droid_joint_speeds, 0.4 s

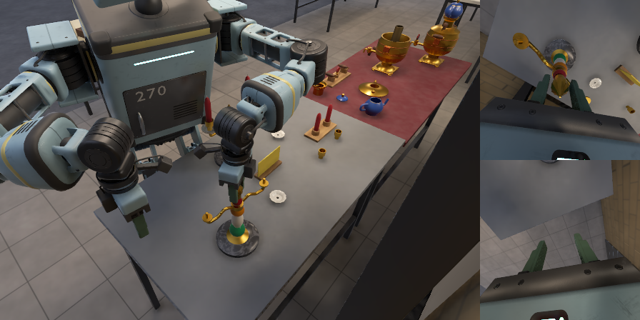R joints 104 43 -75 100 -93 102 -42, 497 -222 1042, 1 -1 -100, 99 14 1, 54. L joints 112 16 -97 90 93 -84 115, 483 30 979, 0 1 -100, -65 76 1, 39. Torso joints 467. Base. Camera 932 -219 1565, -64 37 -68, 50 87 0

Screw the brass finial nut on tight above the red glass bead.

[0.00, 0.00, 0.00, 0.00, 0.00, 0.00, 0.00, 0.51, 0.03, 0.02, -0.04, 0.01, 0.03, 0.06, 1.91, 0.83, -0.001, 0.000, 0.000, 0.000]
